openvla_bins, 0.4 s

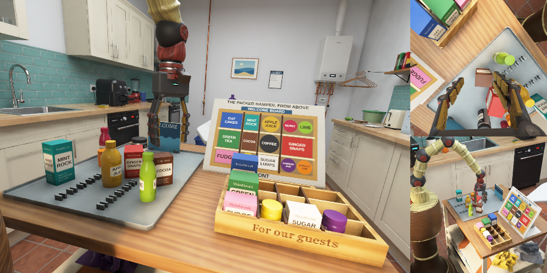R -102 3 566, -5 98 21, -81 8 -58, 78. Base. Camera 288, 7 -97 -22

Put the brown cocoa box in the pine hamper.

109 140 136 127 142 131 150 128 128 128
